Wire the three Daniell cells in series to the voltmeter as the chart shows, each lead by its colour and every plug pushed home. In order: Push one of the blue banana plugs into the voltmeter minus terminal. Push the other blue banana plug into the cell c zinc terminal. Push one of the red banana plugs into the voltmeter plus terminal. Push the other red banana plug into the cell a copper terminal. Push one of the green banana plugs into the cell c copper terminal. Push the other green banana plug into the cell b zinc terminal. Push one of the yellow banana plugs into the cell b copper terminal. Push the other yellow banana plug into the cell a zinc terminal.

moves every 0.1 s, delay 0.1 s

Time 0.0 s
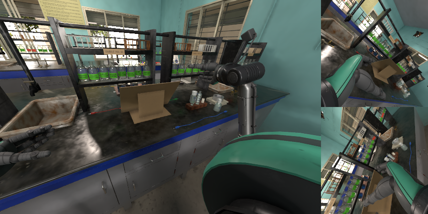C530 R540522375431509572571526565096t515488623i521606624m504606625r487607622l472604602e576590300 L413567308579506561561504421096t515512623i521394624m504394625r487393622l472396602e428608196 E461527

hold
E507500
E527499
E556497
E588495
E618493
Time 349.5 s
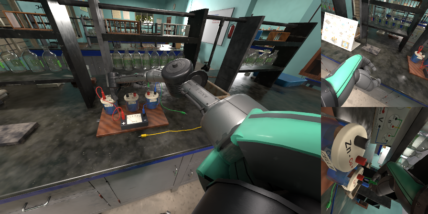C536 R479578406590538523473506596003t516533624i516556626m506545564r490543557l479542552e514532332 L375564256541570558582500443016t515475624i515431626m506456574r490460566l478461560e411589163 E459533

R500505500
R500504500
hold
hold
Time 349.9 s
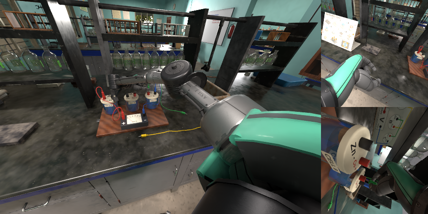C536 R479580406590538523473506596003t516533624i516556626m506545564r490543557l479542552e514533332 L375564256541570558582500443016t515475624i515431626m506456574r490460566l478461560e411589163 E459533

hold
Rt501511497i502489496m500499501r500499500l500499500
Rt501515495i503485494m500499500
Rt501515495m500500499r500500499
R500501499t501515495i502484494l500501499
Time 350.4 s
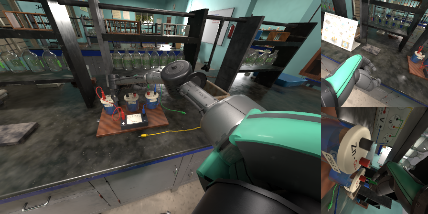C536 R479580406590538523473506596002t516534624i516556625m506544564r490542557l478541552e513533332 L375564256541570558582500443016t515475624i515431626m506456574r490460566l478461560e411589163 E459533

R501503499
R501505499
R501506499t502517495i503483493
R500507499t502520493i504479491r500500499
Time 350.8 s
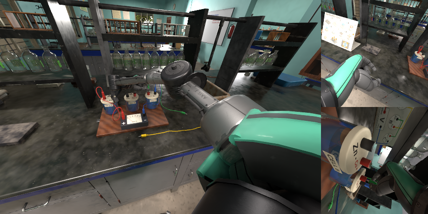C536 R479581406590538523473505596001t516534624i516556626m506545563r490543556l478542551e514533332 L375564256541570558582500443016t515475624i515431626m506456574r490460566l478461560e411589163 E459533

R501507499t503524490i505475487
R501504500t503527488i506472485
Rt504530487i506469483
Rt504531486i507467482m500500499
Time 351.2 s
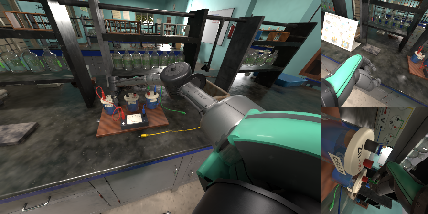C536 R479582406590538523473505596000t516535624i516556625m506545563r490543556l478542551e513534332 L375564256541570558582500443016t515475624i515431626m506456574r490460566l478461560e411589163 E459533

hold
Rt503525489i505473486
R501502500t501510497i502489496m500500501
R501501501t500499500i500500499
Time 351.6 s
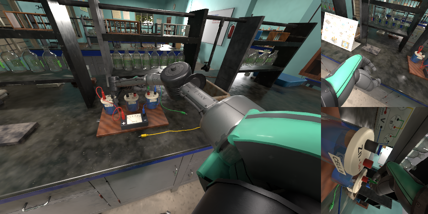C536 R479582406590538523473505596000t516535624i516556626m506545563r490543556l478542551e513534332 L375564256541570558582500443016t515475624i515431626m506456574r490460566l478461560e411589163 E459533

Rt500498500i500501500
R501500501t500498500i500501500
R501494501t501498500i500502500
R502486500
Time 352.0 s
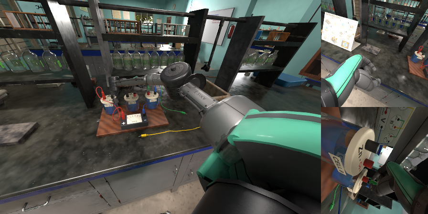C536 R479583406590538523473506596004t515533624i516558626m506545564r490543556l478542551e513534332 L375564256541570558582500443016t515475624i515431626m506456574r490460566l478461560e411589163 E459533

R503482500t500499500
R503483500i500502500m500499501r500499501l500499501
R502489501t499501500i499502500m500499505r500499502
R501495500m500500505r500498506l501498505
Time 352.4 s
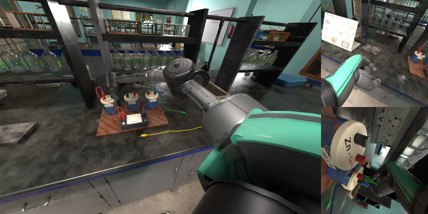C536 R480577406590538523473506596006t516531624i516560625m506545564r490543556l478542551e515531333 L375564256541570558582500443016t515475624i515431626m506456574r490460566l478461560e411589163 E459533

Rm500500505r500499504l501499504
Rt500502500i500497500m500500507r500499508l501499507
Rt500505500i501495500
Ri501494500m500500503
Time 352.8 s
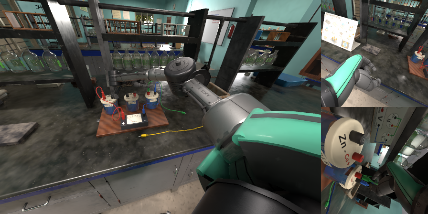C536 R480576406590538523473506596005t515533624i515561626m506544571r490541562l479540556e516531333 L375564256541570558582500443016t515475624i515431626m506456574r490460566l478461560e411589163 E459533

Rt500504500i501494500r500500501
Rt500504500i501494500
Rt500504500i500496500
Rt500504499i500494498r500500499
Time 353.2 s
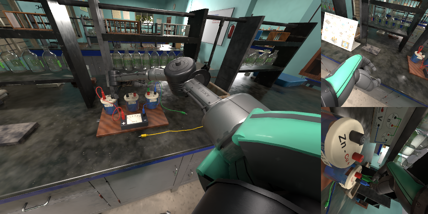C536 R480576406590538523473506596000t515537625i516555626m506544574r490540566l479539560e516531333 L375564256541570558582500443016t515475624i515431626m506456574r490460566l478461560e411589163 E459533

Rt500507498i501491497m500500497r500500497l500500498
Rt501508497
Ri501493498m500500497r500500497l500500497
Rt501510498i501493498m500500497r500500497
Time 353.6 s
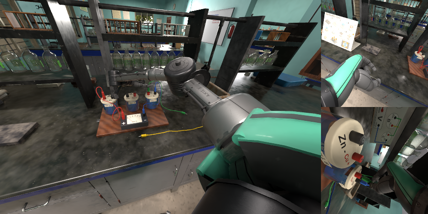C536 R480576406590538523473506596000t515536625i517552626m506544572r490540564l479539558e516531333 L375564256541570558582500443016t515475624i515431626m506456574r490460566l478461560e411589163 E459533

Rm500500497r500500497l501501498
Rm500500497r500501498l501501498
Rt501510497i502491497m500500497r500501498l500501498
R500501501t501513496i502487496l500500498
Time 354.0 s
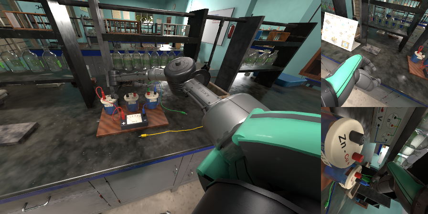C536 R480575406590538523473506596000t515537625i516553626m506544568r490541561l479540555e516531333 L375564256541570558582500443016t515475624i515431626m506456574r490460566l478461560e411589163 E459533

R501502502t502517494i503483493m500500498r500501498l500500498
R501503501t502519493i503481492m500501498r500501498l500501498
R501505501i503481493m500501498r499501498l500501498
R501507500t503522492i503481492m500501498r499501498
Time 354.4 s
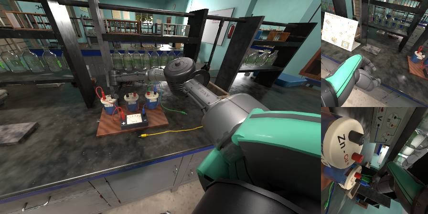C536 R480576407590538523473505596000t514536625i517551625m506544565r490542558l479541553e515531333 L375564256541570558582500443016t515475624i515431626m506456574r490460566l478461560e411589163 E459533

R501508500
R502509501
R502510501
R502511501
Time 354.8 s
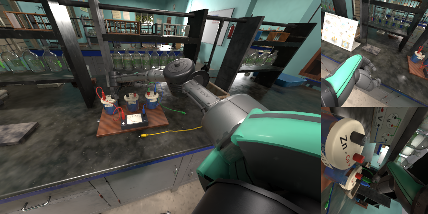C536 R480577407590538523473505596000t512537625i516552626m506545563r490543557l478542552e515532333 L375564256541570558582500443016t515475624i515431626m506456574r490460566l478461560e411589164 E459533

R502511501
R502512501
hold
hold
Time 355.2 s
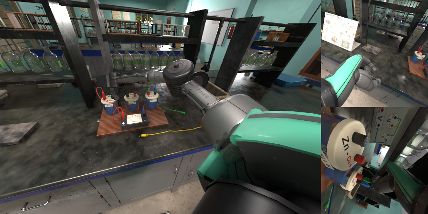C536 R480577408590538524473504596000t510537625i516553626m506545563r490543557l478542551e515532334 L375564256541570558582500443016t515475624i515431626m506456574r490460566l478461560e411589164 E459533

hold
R502511501
R501511502
hold
R500511502
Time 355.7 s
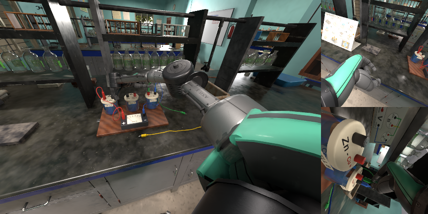C536 R480577408590538523473504596000t510537625i516553626m506545563r490543557l478542551e514532333 L375564256541570558582500443016t515475624i515431626m506456574r490460566l478461560e411589164 E459533

hold
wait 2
R501512501
R501512500
hold
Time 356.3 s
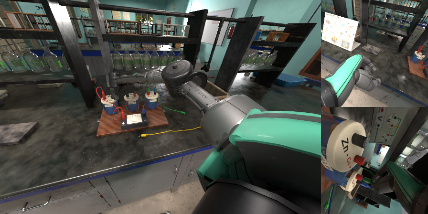C536 R480577408590538523473504596000t509537625i516553626m506545563r490543557l478542551e514533333 L375564256541570558582500443016t515475624i515431626m506456574r490460566l478461560e411589164 E459533

R501511499
R501511499
R501512500
hold
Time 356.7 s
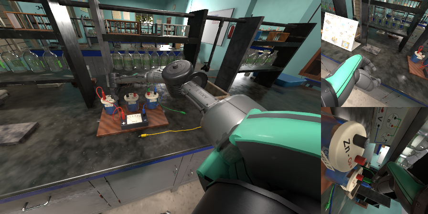C536 R480578407590538523473505596000t510537625i516553626m506545563r490543557l478542551e514533333 L375564256541570558582500443016t515475624i515431626m506456574r490460566l478461560e411589164 E459533

hold
hold
hold
R501506500
R501504500t507521494i504480492m500500499r500501499
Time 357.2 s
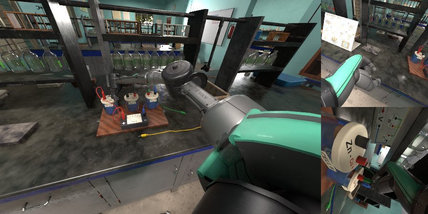C536 R480578407590538523473505596000t510537625i516553626m506545563r490543557l478542551e514533333 L375564256541570558582500443016t515475624i515431626m506456574r490460566l478461560e411589164 E459533

R501503501t506513496i502488495m500499502r500500501l500500501
R502502501t505499499i500504499m500500506r500500504l501499504
Rt505489499i499517500m500498508r500497507l501498507
Rt505488499i499516499m500498506r500498507
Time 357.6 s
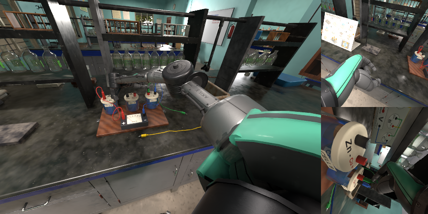C536 R480578407590538523473505596000t512536625i516555625m506545567r490542559l479541554e514533333 L375564256541570558582500443016t515475624i515431626m506456574r490460566l478461560e411589164 E459533

Rt502489500i499513500m500499505l500499504
Rt500496500i499503500m500500502
Rm500501502r500500502
Rr500500501
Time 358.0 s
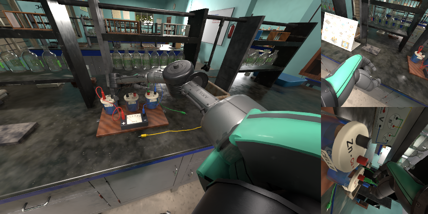C536 R480579407590538523473506596017t515524624i515570625m507543573r490540565l479539559e515533333 L375564256541570558582500443016t515475624i515431626m506456574r490460566l478461560e411589163 E459533

R500500500i500499500
R494497498 L499498503499502501500
R485491496 L496495506498505502500
R476483492500500502500 L489491516496508504500
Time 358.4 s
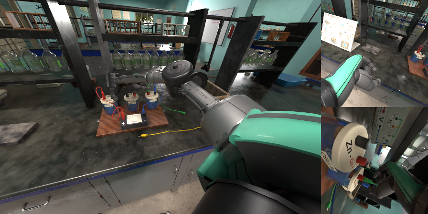C536 R478578406590538523473506596017t515525624i515569626m507544574r490540566l479539559e514533332 L375563256541571557581501441016t515475624i515431626m506456574r490460566l478461560e411589163 E459533

R472476487498500505500e483487491 L481490530495510505500
R477474484496500510500 L474490541495510506500
R488477482495499514500 L470491547495510506500
R500483482494499518500 L469492550496509506500
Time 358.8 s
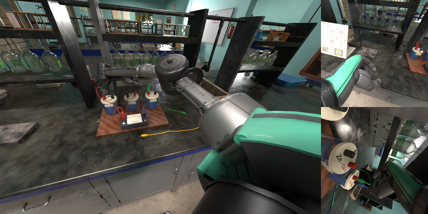C536 R469569401586547522472506596017t515525624i515569626m507544574r490540566l479539559e509528330 L367560269543578546572501430016t515475624i515431626m506456574r490460566l478461560e398578170 E459533

R506488481493500519500 L469492551496509506500
R509492482493500519500 L470493551496509506500
R509495482493500519500 L470493550496509506500
R510496482493500519500 L474494545496509506500
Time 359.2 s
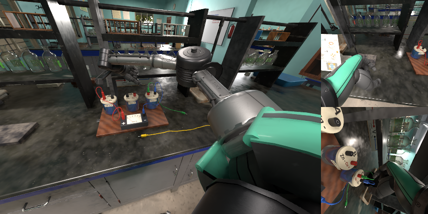C536 R470565393570569518469507595017t515525624i515569626m507544574r490540566l479539559e522522333 L354557288543583534561501421016t515475624i515431626m506456574r490460566l478461560e387567191 E459533

R511497482492500519500 L480494536496508506500
R512497482492500519500 L488496523497507505500
R513497481493500520500e542502500 L495497511498505504500
R512498481493500520500 L499499503
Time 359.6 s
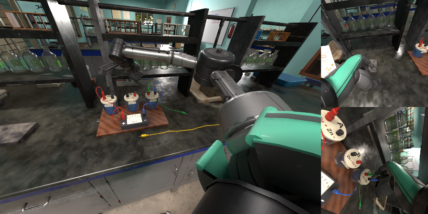C536 R473565386549586510467508594017t515525624i515569626m507544574r490540566l479539559e539523335 L347556301542587525551500414016t515475624i515431626m506456574r490460566l478461560e386555210 E459533

R512498481493499519500
R512499482492499519500
R512499482492500519500
R513499483493500519500
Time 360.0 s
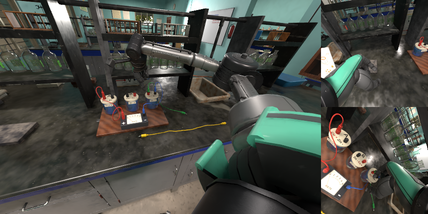C536 R477564378524597502464507593017t515525624i515569626m507544574r490540566l479539559e556525334 L347555301541588524550500414016t515475624i515431626m506456574r490460566l478461560e386554212 E459533

R513499482493499519500
R513499482493499519500
R512499481493500519500
R512500482493500519500
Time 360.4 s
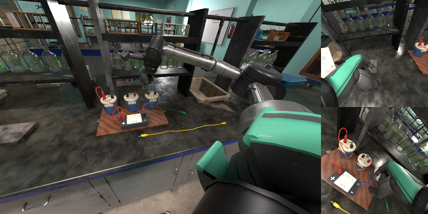C536 R481564370498600493461506592017t515525624i515569626m507544574r490540566l479539559e572530329 L347555301541588524550500414016t515475624i515431626m506456574r490460566l478461560e386554212 E459533

R513500482492499519500
R513500482493499519500
R513500482493499519500
R512501481493499519500
